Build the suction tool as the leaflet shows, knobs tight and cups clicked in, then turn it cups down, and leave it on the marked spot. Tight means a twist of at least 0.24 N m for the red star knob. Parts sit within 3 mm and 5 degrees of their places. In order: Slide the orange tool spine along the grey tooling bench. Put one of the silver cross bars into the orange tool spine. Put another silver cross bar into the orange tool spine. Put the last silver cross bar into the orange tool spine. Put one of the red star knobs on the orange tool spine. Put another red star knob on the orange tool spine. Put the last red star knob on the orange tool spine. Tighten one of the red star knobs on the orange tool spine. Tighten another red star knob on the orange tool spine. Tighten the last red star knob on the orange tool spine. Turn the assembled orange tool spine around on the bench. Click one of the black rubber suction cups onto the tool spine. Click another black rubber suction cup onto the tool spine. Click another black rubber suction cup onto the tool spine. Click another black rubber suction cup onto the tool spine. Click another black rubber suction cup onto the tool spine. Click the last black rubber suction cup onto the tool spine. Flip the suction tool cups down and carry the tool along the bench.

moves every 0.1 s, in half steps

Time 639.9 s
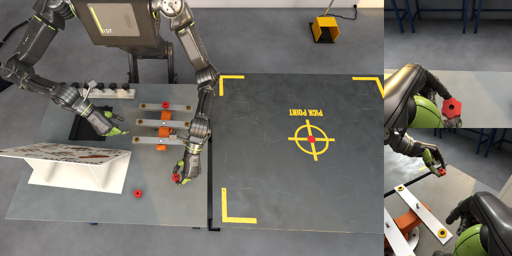C563 R428700352551582527546500411029t515516624i515577625m506544574r490540566l479539560e324669397 L479717306445582484473500596015t515475624i515433625m506456564r490459557l478459552e512696409

L482444586500524500500m500499499r500499499l500499499
L481450588500526500500
L479454589501526501500
L478460593501526501500
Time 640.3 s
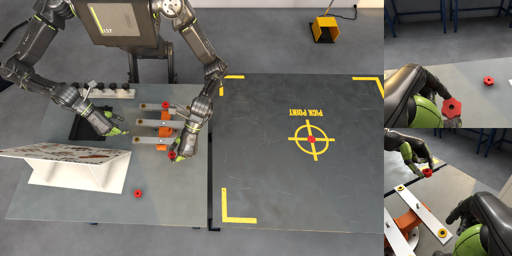C563 R428700352551582527546500411029t515516624i515577625m506544574r490540566l479539560e324669397 L475707326443582494491500600016t515475624i515433625m506455563r490458556l478458551e522696419

L479466595500528500500
L479476598501530501500
L478484599501528501500
L476492601501528501500
